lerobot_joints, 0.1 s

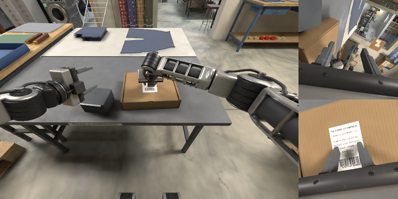R joints 71 10 -82 73 -137 73 63, 594 -4 86, 53 3 -85, 5 -100 0, 40. L joints 96 77 -119 134 -6 -39 12, 479 221 207, 90 -30 -32, 34 2 94, 60. Torso joints 413. Base. Head 0 48. Camera 118 0 484, 67 0 -74, 0 -100 0
{"right_j1.pos": 71.3, "right_j2.pos": 10.2, "right_j3.pos": -81.8, "right_j4.pos": 73.4, "right_j5.pos": -137.3, "right_j6.pos": 73.2, "right_j7.pos": 63.5, "right_grip.pos": 36, "left_j1.pos": 96.1, "left_j2.pos": 76.8, "left_j3.pos": -118.9, "left_j4.pos": 133.9, "left_j5.pos": -6.5, "left_j6.pos": -38.8, "left_j7.pos": 11.7, "left_grip.pos": 55, "t1.pos": 412.7, "forward.pos": 0.0, "left.pos": 0.0, "turn_left.pos": 0.0, "pan.pos": 0.0, "tilt.pos": 48.0}

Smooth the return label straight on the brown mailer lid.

{"right_j1.pos": 70.7, "right_j2.pos": 10.2, "right_j3.pos": -82.1, "right_j4.pos": 73.2, "right_j5.pos": -137.6, "right_j6.pos": 72.9, "right_j7.pos": 63.7, "right_grip.pos": 36, "left_j1.pos": 96.2, "left_j2.pos": 76.7, "left_j3.pos": -118.9, "left_j4.pos": 133.9, "left_j5.pos": -6.4, "left_j6.pos": -38.9, "left_j7.pos": 11.6, "left_grip.pos": 55, "t1.pos": 412.7, "forward.pos": 0.0, "left.pos": 0.1, "turn_left.pos": 0.0, "pan.pos": -0.1, "tilt.pos": 48.0}
